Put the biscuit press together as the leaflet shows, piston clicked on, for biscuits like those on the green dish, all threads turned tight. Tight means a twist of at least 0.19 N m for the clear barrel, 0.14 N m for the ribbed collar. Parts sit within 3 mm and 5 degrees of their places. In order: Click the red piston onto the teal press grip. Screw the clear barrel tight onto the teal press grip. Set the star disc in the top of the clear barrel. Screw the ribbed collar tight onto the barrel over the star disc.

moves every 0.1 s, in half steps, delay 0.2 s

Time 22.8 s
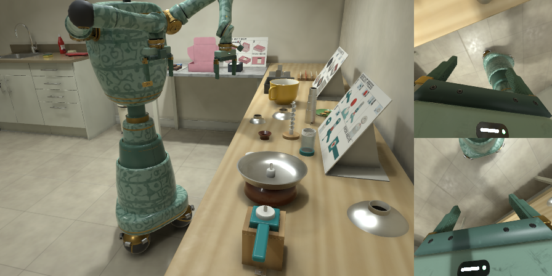C522 R447563574500600501574499568110e394497526 L521576628500600500426500433110e519471681

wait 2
B502500501
B504500502
L500500500 B505499503
R500500500 B507499504
B509499504
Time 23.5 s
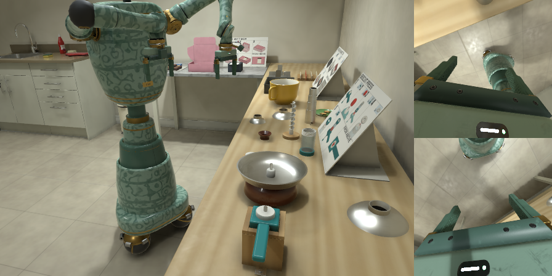C522 R448563574500600501574499568110e395497525 L522576628500600500426500432110e520471681

B511498505
B512498506
B514498507
B516498508
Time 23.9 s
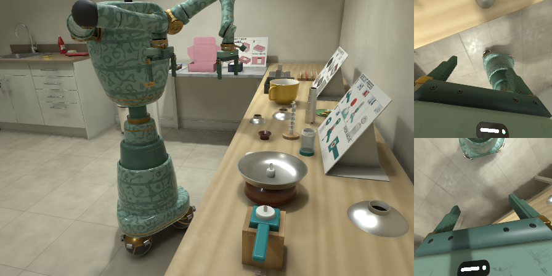C522 R452563570500600501572499569110e400497521 L524576626500600500428500431110e522471679

B518498509
B518498510
B520498511
B522498511
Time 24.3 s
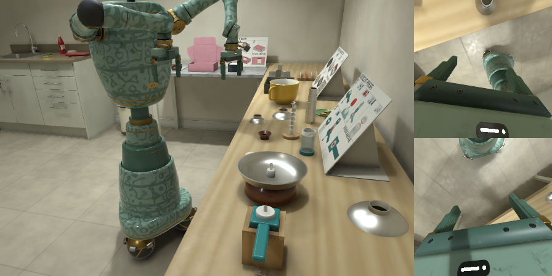C522 R458563566500600501571499571110e408497515 L529576624500600500429500429110e525471676

B523497511
B524497512
B525497513
B526497513
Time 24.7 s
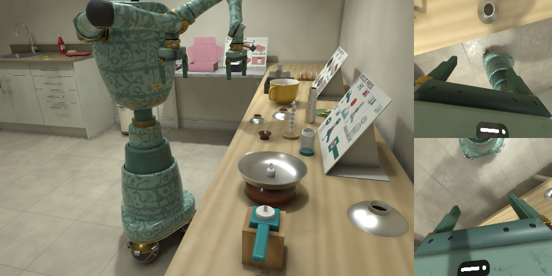C522 R467563560500600501568499573110e418497507 L536576620500600500432500427110e530471673

B527497514
B527497514
B529496515
B529496515
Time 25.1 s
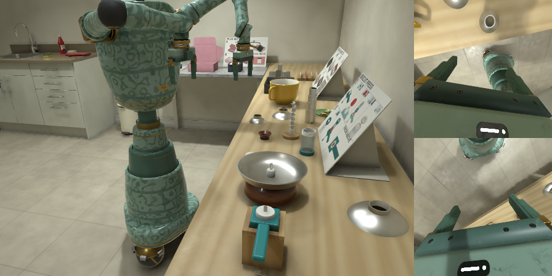C522 R477563554500600501565499576110e431497499 L544576617500600500435500424110e536471669

B529497515
B530497515
B530496515
B530496516
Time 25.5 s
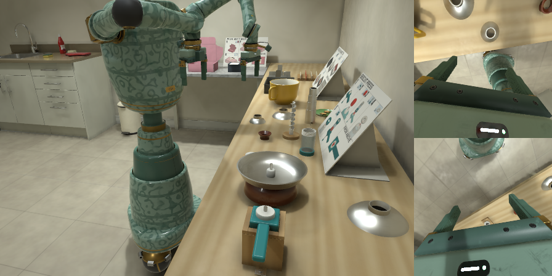C522 R489563547500600501561499579110e445497490 L552576613500600500438500421110e542471665

B530497516
B531497515
B531496515
B530496516
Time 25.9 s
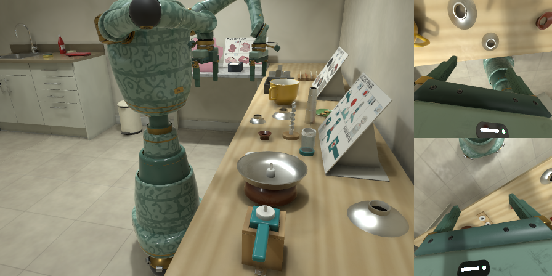C522 R501563541500600501558499582110e460497482 L561576610500600500442500418110e549471661

B530496516
B529497515
B528497514
B528497514
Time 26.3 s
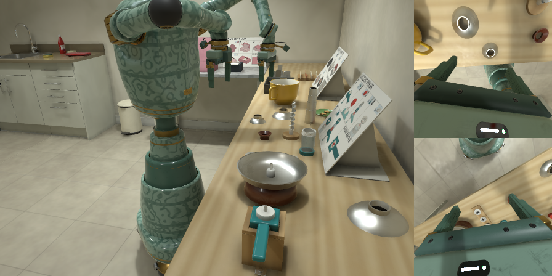C522 R514563535500600501554499584110e475497475 L571576606500600500446500416110e556471657

B527497514
B526497513
B525497513
B524497512
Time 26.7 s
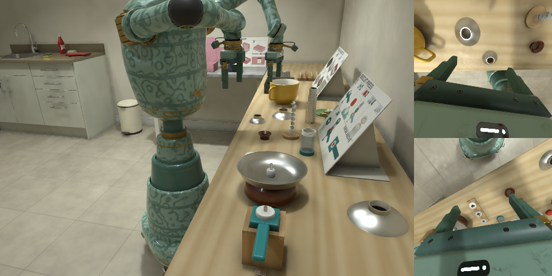C522 R525563531500600501550499586110e489497469 L579576604500600500450500414110e562471654

B523497512
B522497511
B521497510
B519498510
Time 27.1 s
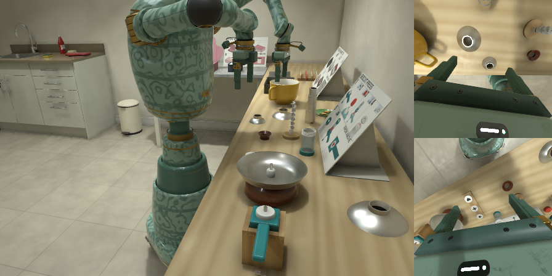C522 R534563527500600501547499588110e498497465 L586576603500600500452500412110e566471653

B518498509
B516498508
B514498508
B513498507
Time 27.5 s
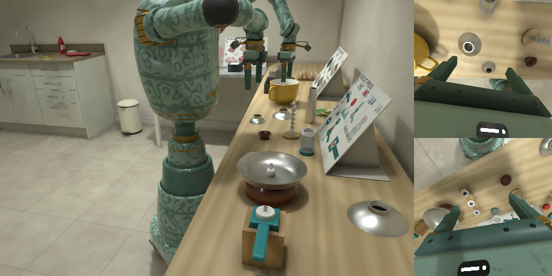C522 R543563525500600501545499589110e511497460 L592576601500600500455500411110e572471650

B511499506
B509499504
B508499504
B506499503
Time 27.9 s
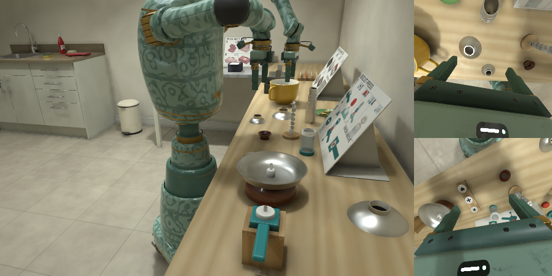C522 R548563523500600501543499590110e517497458 L596576601500600500457500410110e575471649

B504499502
hold
hold
hold
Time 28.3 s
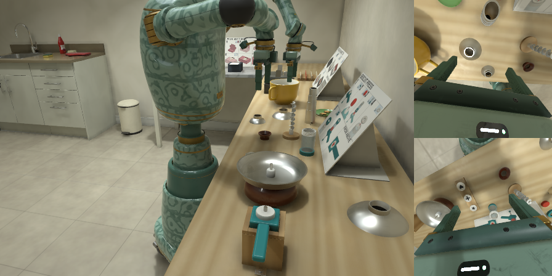C522 R550563522500600501543499590110e519497457 L597576600500600500457500410110e576471649

R500504500 L500504500
R500518500e504502502 L500518500e501504485
R500534500e506512501 L500534500e503514477
R501542498e507522499 L500542500e504524480
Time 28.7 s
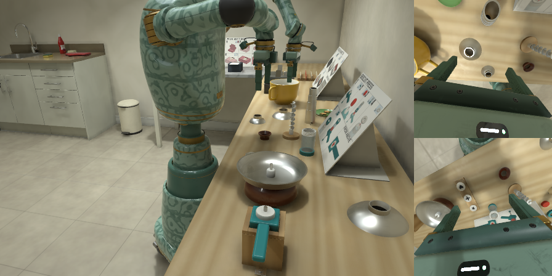C522 R550565523500600501543499591110e519497458 L597578600500600500457500410110e576472647

R500538500e507522499 L501538498e503526486
R497526501e504516500 L497526501e499520493
Re502502501 L497508501e497506496
hold
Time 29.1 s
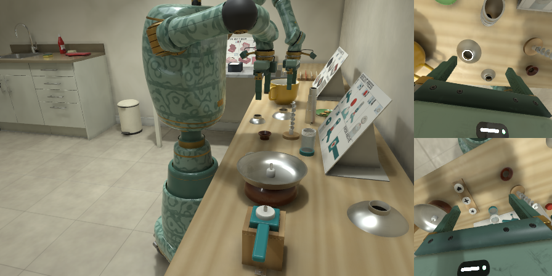C522 R550573522500600501543499590110e521502458 L597586600500600500457500410110e577477644

hold
hold
hold
R508486498 L490500524500504500460e491508534
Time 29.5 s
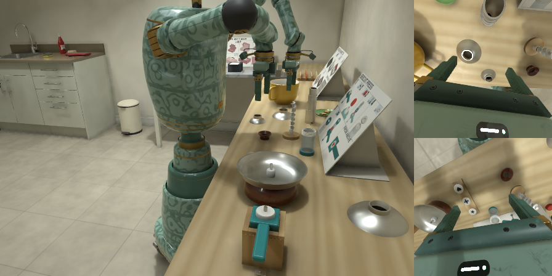C522 R550573523500600501543499591110e521501458 L597586601500600500457500410110e577477644

R520474492500500500474 L478500550500506500460e478518567
R541492486 L469500576500510500469e461518590
R563524479 L464500594500514500500
R578544473 L459500603502516501500
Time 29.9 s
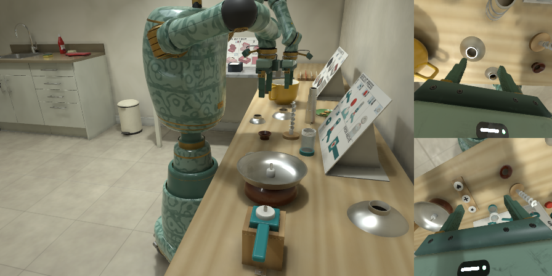C522 R553570521500600501542499591084e521500458 L594586607500600500455500411062e574478651

R580552472498500499500 L457500602502516501500
R580552472 L468496590502524501500
R580552472498500499500 L486492569502532501500
R581552471 L524486510502534501500
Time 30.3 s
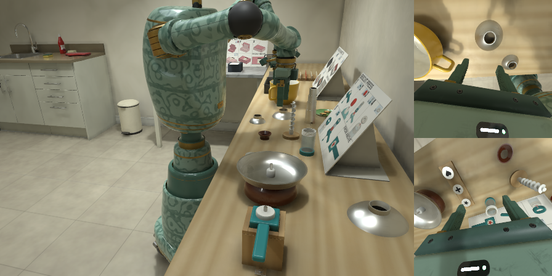C522 R572580515499600501543500590084e526507462 L586586630500600499441499419062e555482675

R579554471 L559482452504532500500
R568560475 L575482422504532500500e575522456
R551560482 L576482416500532500500e575508440
R527550492 L574480415498532499500e570500428
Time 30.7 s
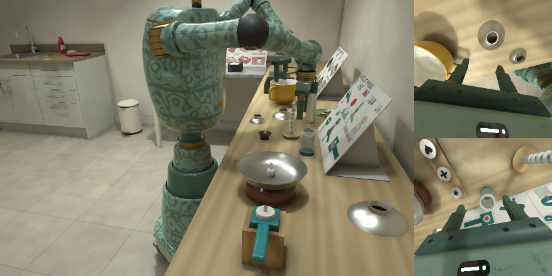C522 R588592510499600501543500590084e532516469 L596583625500600501423500436062e561485672

R508536498 L574478415498532499500
R503520499 L575480413498532499500
R501506498 L575482413498530499500
R500500500498500499500 L576486411499528497500e551520421
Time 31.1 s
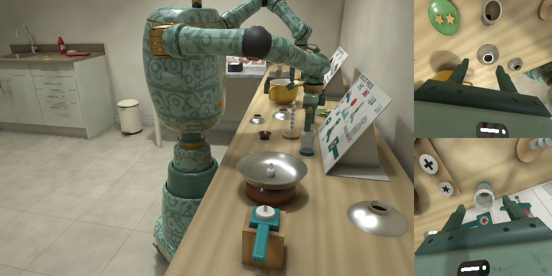C522 R591600509499600501543500590084e534521472 L609579609499600501412500453062e573485660

L575488413499526497500e547534428
L574492415498524499500e544544430
L574502417496524498500e542548420
L558538433497526496500e535554430
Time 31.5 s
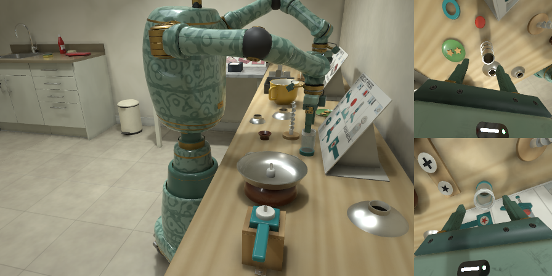C522 R592600509500600500543500590084e534521472 L628576589499600501403499474062e586491639

R497500501 L538574454499530497500
L518592478499528497500
L505574496497518496500e511538483
L500534500497508496500e503510495
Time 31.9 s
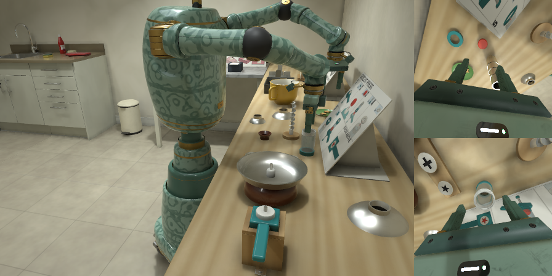C522 R592601509500600500543500590084e534521472 L636590578499600501400499494062e593504627

hold
hold
hold
L498476504
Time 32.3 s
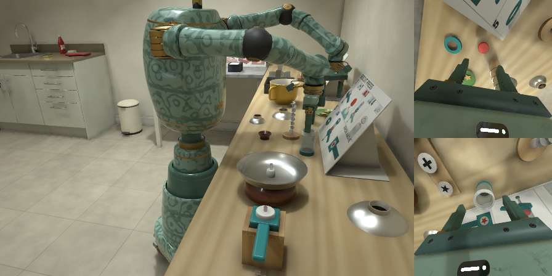C522 R591600509500600500543500590084e534521472 L636594578500600499400500497062e593505626

L497450505
L494420511
L488406519
L472414540502504501500
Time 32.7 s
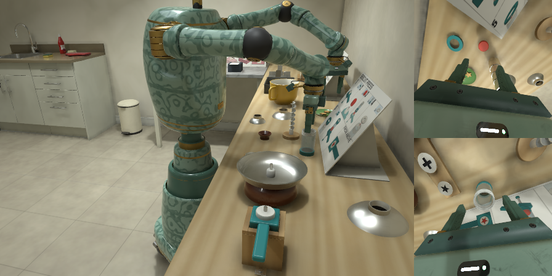C522 R592601509500600500543500590084e534522472 L636585580501600499400501497062e591500629

L457432563502506501500
L448458577501506503500
L447476578501508503500
L458488562
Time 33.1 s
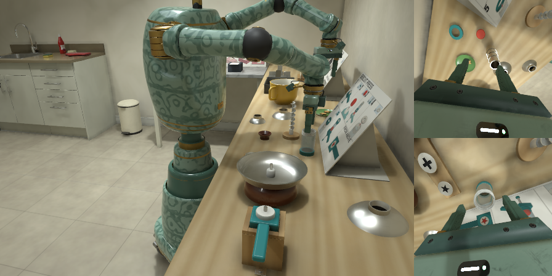C522 R592601509500600500543500590084e534522472 L628570591501600500400501501062e584490644

L471492541502504501500
L484496521
hold
L499500502
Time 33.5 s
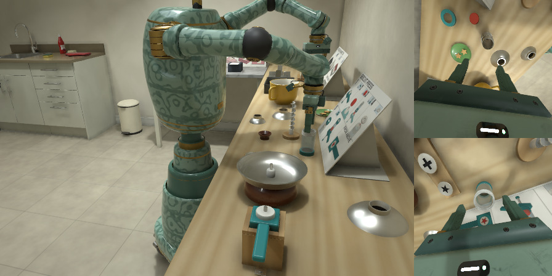C522 R592601509500600500543500590084e534522472 L622568600501600500400501504062e579490654

hold
hold
hold
L497498501
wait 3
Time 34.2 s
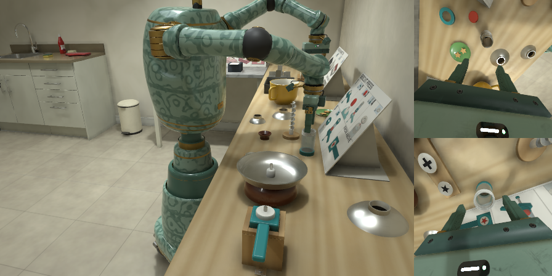C522 R592601509500600500543500590084e534522472 L622568601500600500400500504062e579490654

L499498502
L501494512500498500500
L501488528503494499500
L502482548504490497500
L500478564505488498500
L496478580505484498500
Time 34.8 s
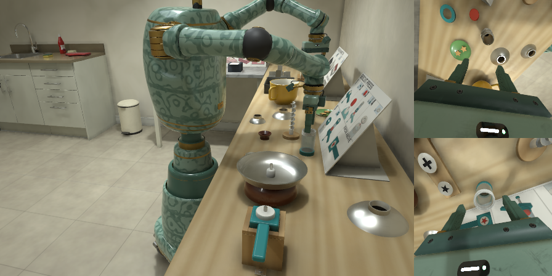C522 R592601509500600500543500590084e534522472 L622567604500600501400500502062e578489656

L491478590505482498500
L483482595506480501500
L475488593504480505500
L468498587502482505500
